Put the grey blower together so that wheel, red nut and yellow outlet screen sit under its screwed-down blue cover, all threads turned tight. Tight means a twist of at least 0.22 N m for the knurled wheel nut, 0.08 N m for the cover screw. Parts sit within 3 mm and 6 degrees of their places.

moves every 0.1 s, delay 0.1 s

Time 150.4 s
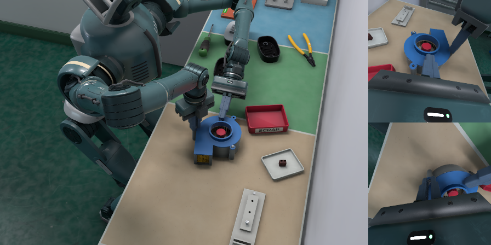C549 R507751464500600501593500538008e466665409 L527750471472544415405500532000e552717591

R500500500499552500500
R500500500500548500500e497484513
R500500500500530500500
R500500500500511500500
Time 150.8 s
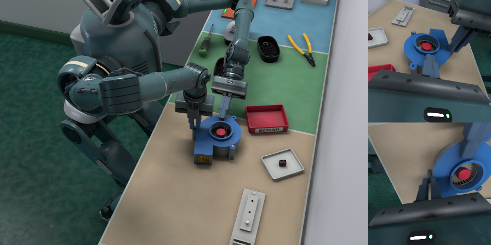C549 R506751464500600501594500467008e465659413 L527750471472544415405500532000e552717591

hold
hold
R500500500500498500506
R500500500500494500500
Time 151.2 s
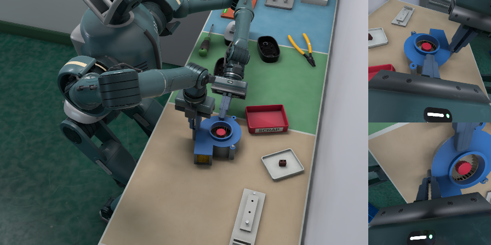C549 R506751464500600501593500464012e465659413 L527750471472544415405500532000e552717591

R500500500500475500500
R501500500500455500500
R501500499500447500500
R500500500500445500500
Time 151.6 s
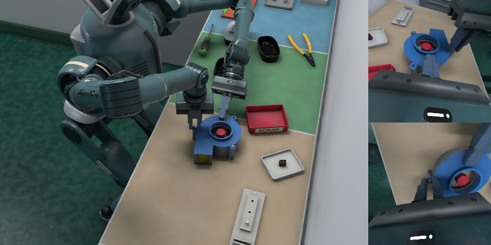C549 R506750464500600501600500509014e466662411 L527750471472544415405500532000e552717591

R500500500500445500500
R501500500500445500500
R501500499500444501500e502512493
R500500500500445501500
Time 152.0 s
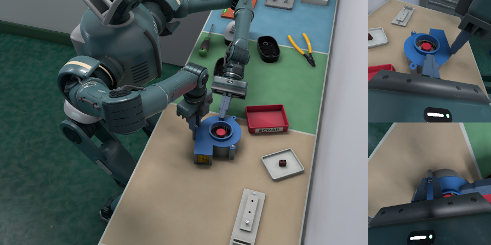C549 R507750464500600501560499580014e467669406 L527750471472544415405500532000e552717591

R500500500500445500500
R500500499500444500500
R500500500500445500500e501510495
R501500500500445500500
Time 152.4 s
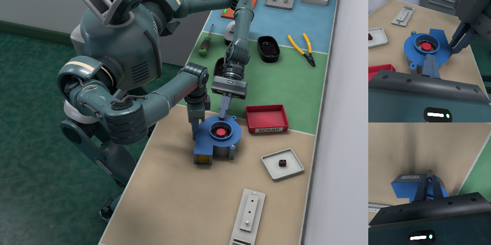C549 R506750464500600500472500596014e468676403 L527750471472544415405500532000e552717591

R501501500500444500500
R500501500501444501500e502510496
R500500500500445501500
R501500500500445500500
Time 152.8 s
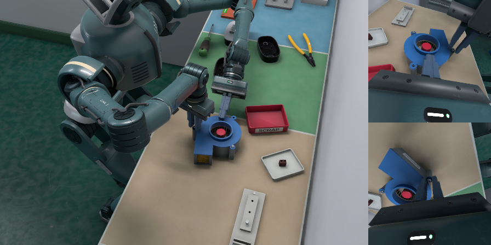C549 R506750464500600500410500543014e469680401 L527750471472544415405500532000e552717591

R500501500500444500500
R500500500500444500500e501509497
R500500500500445500500
R500500500500444501500e501507498
